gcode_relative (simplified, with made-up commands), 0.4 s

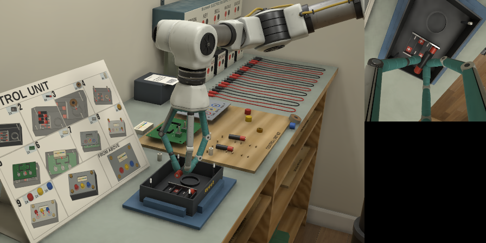R 442 235 86, 0 7 -100, -100 1 0, 8, tips 0 -15 199, 4 6 197, -6 6 197. Base. Camera 45 1179 616, 37 -85 -37, -91 -41 5

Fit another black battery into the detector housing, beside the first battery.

G91 G1 X1.0 Y-1.6 Z-40.6 A2.3 B-0.1 C1.6 S0.0
